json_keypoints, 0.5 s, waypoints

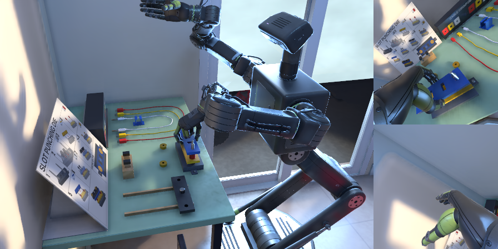R 469 -206 564, 85 51 17, 51 -86 2, 96, tips 15 -12 123, 21 106 124, 4 106 125, -13 107 122, -28 104 102. L 377 -42 91, 0 2 -100, -100 -1 0, 44, tips 15 -16 124, 24 -75 126, 7 -75 126, -10 -43 56, -22 -42 51. Camera 608 1001 815, -18 -83 -52, -98 21 0
{"right": {"points": [367.1, -267.1, 543.4, 438.9, -156.6, 563.1, 498.1, -256.3, 565.1], "thumb": [15.0, -12.0, 123.1], "index": [21.1, 105.6, 124.2], "middle": [4.0, 106.3, 125.3], "ring": [-12.5, 106.7, 121.6], "little": [-28.1, 104.4, 102.2]}, "left": {"points": [376.4, -44.3, 211.5, 344.8, -42.6, 91.4, 408.4, -42.1, 91.6], "thumb": [15.0, -16.1, 124.4], "index": [24.1, -74.6, 125.6], "middle": [6.7, -74.8, 125.8], "ring": [-10.5, -42.6, 55.8], "little": [-22.0, -41.9, 51.1]}}

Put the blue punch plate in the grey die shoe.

{"right": {"points": [367.3, -267.0, 543.3, 439.1, -156.5, 563.0, 498.3, -256.2, 565.0]}, "left": {"points": [378.1, -44.3, 215.1, 338.3, -42.4, 95.4, 416.4, -41.7, 94.9], "thumb": [14.9, -7.3, 124.4], "index": [24.0, -84.4, 125.6], "middle": [6.7, -84.2, 125.7], "ring": [-10.6, -42.7, 57.1], "little": [-21.3, -40.9, 52.6]}}
